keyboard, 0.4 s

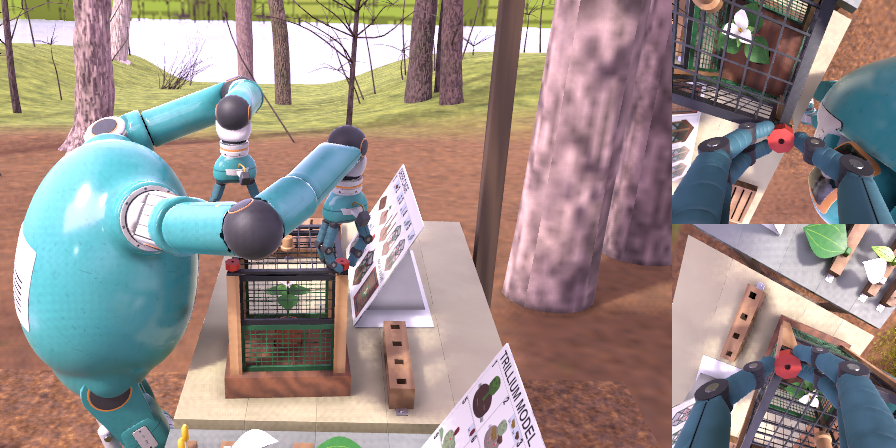R 29 675 1353, 0 100 -1, -87 0 -49, 19, tips 0 -17 144, 12 18 147, -12 20 146. L -202 674 1550, -1 100 0, -94 -1 -35, 19, tips 0 18 145, 12 -18 147, -12 -19 146. Base. Camera 974, 1 40 92, 100 -2 0

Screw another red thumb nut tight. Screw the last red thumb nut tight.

R> r2 z10 thumb 0 -14 3 index 0 14 2 middle 0 13 2 L> d1 r2 w1 z10 thumb 0 14 3 index 0 -14 2 middle 0 -14 2
